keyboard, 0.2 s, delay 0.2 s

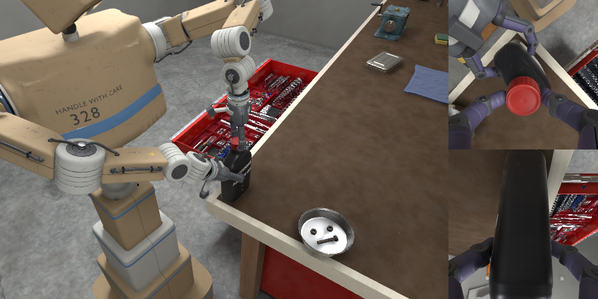R 17 733 709, 44 67 60, -81 0 59, 49, tips 0 -35 146, 0 31 146. L 33 622 724, 0 100 0, -24 0 97, 32, tips 0 25 145, 0 -24 146. Camera 849, -1 67 74, 100 1 0

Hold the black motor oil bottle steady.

R> x15 L> r14 x15
